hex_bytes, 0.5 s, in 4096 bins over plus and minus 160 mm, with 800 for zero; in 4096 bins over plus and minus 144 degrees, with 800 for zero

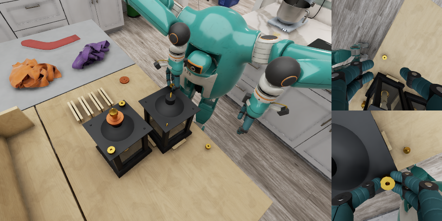R 67 548 542, 0 100 -1, -26 1 96, 13, tips 0 -16 144, 12 14 146, -12 14 146. L 299 502 328, 0 100 0, -44 0 -90, 45, tips 0 31 145, 12 -30 147, -12 -31 147. Base. Camera 770, 5 80 59, 100 -7 0

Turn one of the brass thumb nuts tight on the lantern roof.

8137FF7FC801800B77FFF800800800800800800800800800800800800800800800A44800800800800800800800800800800800800
